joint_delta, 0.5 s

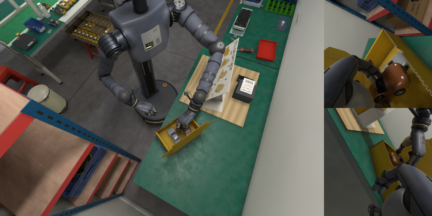R joints -26 19 12 135 47 -63 -50, 373 -231 864, 36 -3 -93, 62 75 22, 25, tips 15 27 124, 23 67 125, 6 67 125, -10 40 66, -21 40 59. L joints 71 13 -91 74 86 -33 -46, 582 -115 889, 36 -14 -92, 10 99 -11, 46, tips 15 -15 124, 24 -76 125, 6 -76 125, -10 -43 56, -22 -42 51. Torso joints 726. Base. Camera 759 -352 1815, -36 20 -91, 59 80 -6

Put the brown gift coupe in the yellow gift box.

Rt500500500i500500500m499500500r500500500l500500500 L471490502471503514466485t502472494i498515497m499515496r500500500l500500500 B500500500
